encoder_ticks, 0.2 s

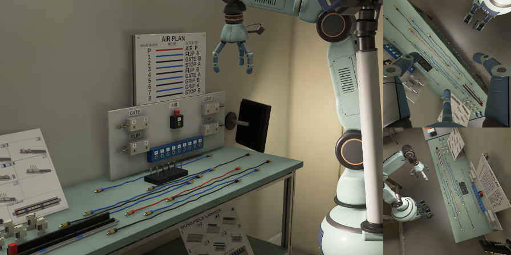R joints 7 0 72 -9 100 -96, 390 -85 491, -1 -17 -98, 3 98 -17, 112, tips 0 -65 146, 55 32 146, -55 32 146. Torso joints 275. Base. Camera -75 1592 659, 34 -92 -21, -94 -35 1
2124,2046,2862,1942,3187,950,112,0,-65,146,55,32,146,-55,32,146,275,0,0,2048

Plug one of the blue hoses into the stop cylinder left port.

2103,2071,2929,1860,3082,967,95,0,-60,146,44,26,146,-44,26,146,275,0,0,2048
